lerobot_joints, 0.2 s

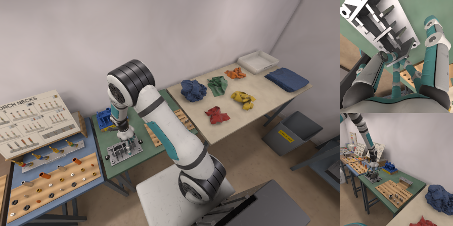R joints -22 43 111 0 26 112, 512 181 898, 0 0 -100, 0 -100 0, 3, tips 0 -7 146, 90 -29 145, 6 8 146, -6 8 146, -90 -29 145. Torso joints 793. Base. Camera 9 152 1733, 54 -30 -79, -48 -88 0
{"j1.pos": -21.7, "j2.pos": 42.6, "j3.pos": 110.7, "j4.pos": 0.0, "j5.pos": 26.5, "j6.pos": 111.6, "grip.pos": 2, "thumb_x.pos": 0.0, "thumb_y.pos": -7.5, "thumb_z.pos": 146.2, "index_x.pos": 89.5, "index_y.pos": -29.0, "index_z.pos": 145.3, "middle_x.pos": 6.0, "middle_y.pos": 8.2, "middle_z.pos": 146.2, "ring_x.pos": -5.9, "ring_y.pos": 8.4, "ring_z.pos": 145.9, "little_x.pos": -89.8, "little_y.pos": -29.4, "little_z.pos": 144.9, "t1.pos": 793.4, "forward.pos": 0.0, "left.pos": 0.0, "turn_left.pos": 0.0}

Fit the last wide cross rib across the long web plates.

{"j1.pos": -21.6, "j2.pos": 44.0, "j3.pos": 110.4, "j4.pos": 0.2, "j5.pos": 25.2, "j6.pos": 111.4, "grip.pos": 8, "thumb_x.pos": 0.0, "thumb_y.pos": 17.5, "thumb_z.pos": 127.0, "index_x.pos": 89.2, "index_y.pos": -28.8, "index_z.pos": 145.4, "middle_x.pos": -7.1, "middle_y.pos": -11.6, "middle_z.pos": 129.4, "ring_x.pos": 7.3, "ring_y.pos": -9.9, "ring_z.pos": 130.0, "little_x.pos": -90.1, "little_y.pos": -29.4, "little_z.pos": 144.9, "t1.pos": 793.5, "forward.pos": 0.0, "left.pos": 0.0, "turn_left.pos": 0.0}
